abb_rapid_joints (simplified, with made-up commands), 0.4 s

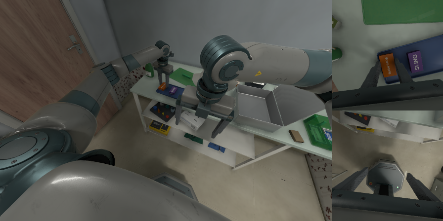R joints 94 11 -76 129 -77 98 -60, 362 17 900, 0 0 -100, 0 -100 0, 128. L joints 72 37 -67 73 72 -94 22, 734 320 736, 5 0 -100, -18 -98 0, 46. Torso joints 548. Base. Camera 125 32 1267, 57 25 -78, 41 -91 0
T_ROB_R: MoveAbsJ [94.5,10.6,-76.4,129.1,-77.5,98.4,-60.1], v10, fine, tool0;
T_ROB_R: g_MoveTo 128.0;
T_ROB_L: MoveAbsJ [72.3,36.9,-67.2,73.1,71.5,-94.4,22.0], v10, fine, tool0;
T_ROB_L: g_MoveTo 45.5;
Set_torso [548.5];
Set_base [0.0,0.0,0.0];

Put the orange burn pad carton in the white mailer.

T_ROB_L: MoveAbsJ [72.5,37.1,-66.5,73.6,71.5,-95.3,26.7], v10, fine, tool0;
T_ROB_L: g_MoveTo 41.8;
Set_base [0.1,-0.1,0.0];
